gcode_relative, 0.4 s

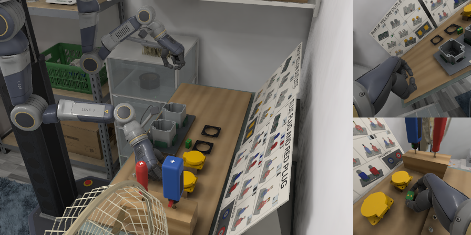R 541 -194 28, 65 16 -74, 24 -97 0, 12, tips 16 27 124, 16 66 125, 7 44 65, -10 41 57, -21 40 52. L 403 257 163, 0 0 -100, -100 1 0, 0, tips 17 -37 106, 19 -56 108, 7 -43 74, -10 -41 66, -22 -39 59. Base. Camera 806 -897 743, -27 79 -55, 95 31 -1

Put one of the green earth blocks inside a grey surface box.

T1 G91 G1 X-19.9 Y9.1 Z33.9 A0.0 B0.0 C3.0 S0.0
T1 M100 (thumb) -0.3 -4.1 1.0
T1 M100 (index) -1.1 4.9 1.1
T1 M100 (middle) 0.0 0.6 1.7
T1 M100 (ring) -0.5 1.0 1.0
T1 M100 (little) -0.3 0.4 1.8
T2 G91 G1 X0.0 Y0.0 Z0.0 A0.0 B0.0 C0.0 S0.2
